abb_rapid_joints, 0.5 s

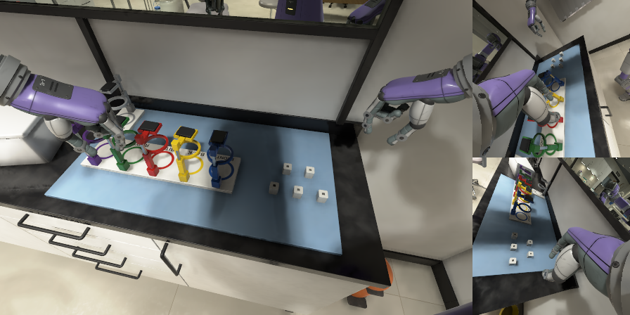R joints 116 102 -97 120 101 -61 -17, 349 -372 203, 0 0 -100, 83 55 0, 17, tips 15 24 124, 16 69 125, 6 44 74, -10 40 66. L joints 103 60 -84 109 113 -64 -44, 423 149 213, 9 0 -100, -4 100 0, 18, tips 15 -24 124, 15 -70 125, 6 -44 73, -10 -40 66. Torso joints 518. Base. Head -14 49. Camera 105 -18 496, 64 -15 -75, -23 -97 0
T_ROB_R: MoveAbsJ [116.1,101.9,-97.1,119.9,100.9,-61.1,-17.3], vmax, fine, tool0;
T_ROB_R: g_MoveTo 17.0;
T_ROB_R: Set_thumb [15.4,24.2,124.2];
T_ROB_R: Set_index [15.5,69.0,125.4];
T_ROB_R: Set_middle [6.4,43.6,73.7];
T_ROB_R: Set_ring [-9.8,40.3,66.0];
T_ROB_L: MoveAbsJ [102.7,60.1,-84.2,108.6,112.7,-64.2,-44.5], vmax, fine, tool0;
T_ROB_L: g_MoveTo 17.8;
T_ROB_L: Set_thumb [14.9,-24.3,124.3];
T_ROB_L: Set_index [15.3,-69.6,125.3];
T_ROB_L: Set_middle [6.0,-44.5,72.6];
T_ROB_L: Set_ring [-9.9,-40.4,65.9];
Set_torso [517.5];
Set_base [0.0,0.0,0.0];
Set_head [-13.5,48.9];

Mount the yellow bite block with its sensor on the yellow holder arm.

T_ROB_R: MoveAbsJ [116.0,101.8,-97.2,119.9,100.8,-61.0,-17.2], vmax, fine, tool0;
T_ROB_R: g_MoveTo 16.8;
T_ROB_R: Set_thumb [15.4,24.3,124.2];
T_ROB_R: Set_index [15.5,68.8,125.4];
T_ROB_R: Set_middle [6.3,43.7,73.4];
T_ROB_R: Set_ring [-9.8,40.4,65.8];
T_ROB_L: MoveAbsJ [101.5,87.7,-83.6,120.3,105.2,-59.6,-25.0], vmax, fine, tool0;
T_ROB_L: g_MoveTo 17.3;
T_ROB_L: Set_thumb [15.0,-24.1,124.3];
T_ROB_L: Set_index [14.7,-69.0,124.9];
T_ROB_L: Set_middle [6.0,-43.5,73.6];
T_ROB_L: Set_ring [-9.9,-40.4,66.0];
Set_base [0.0,-0.1,0.0];
